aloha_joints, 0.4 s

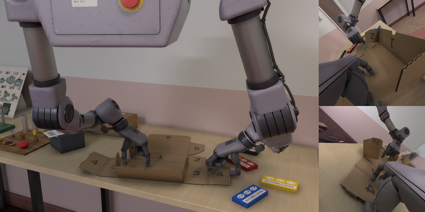R joints 3 20 59 -113 79 64, 358 -232 6, 0 13 -99, 0 99 13, 31, tips 15 14 110, 24 77 110, 5 44 74, -11 40 66, -27 38 59. L joints 4 1 69 -140 77 80, 382 79 17, 0 -1 -100, -1 100 -1, 50, tips 17 -1 124, 24 -88 126, 5 -44 69, -11 -41 61, -27 -39 55. Torso joints 587. Base. Camera -650 -213 533, 94 19 -27, 19 -98 -1
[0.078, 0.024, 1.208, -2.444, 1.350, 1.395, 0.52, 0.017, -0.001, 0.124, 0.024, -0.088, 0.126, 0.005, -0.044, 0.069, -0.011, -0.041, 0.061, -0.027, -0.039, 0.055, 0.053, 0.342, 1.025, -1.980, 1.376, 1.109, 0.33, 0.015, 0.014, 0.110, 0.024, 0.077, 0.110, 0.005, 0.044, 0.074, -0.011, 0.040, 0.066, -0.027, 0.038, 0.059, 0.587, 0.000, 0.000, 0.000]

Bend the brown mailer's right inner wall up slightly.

[0.075, 0.028, 1.180, -2.441, 1.322, 1.372, 0.36, 0.015, -0.007, 0.125, 0.024, -0.085, 0.126, 0.005, -0.044, 0.066, -0.011, -0.042, 0.058, -0.027, -0.039, 0.054, 0.017, 0.347, 1.161, -1.981, 1.414, 1.207, 0.17, 0.015, 0.018, 0.108, 0.023, 0.077, 0.110, 0.005, 0.044, 0.075, -0.011, 0.040, 0.066, -0.027, 0.038, 0.060, 0.586, 0.000, 0.000, 0.000]
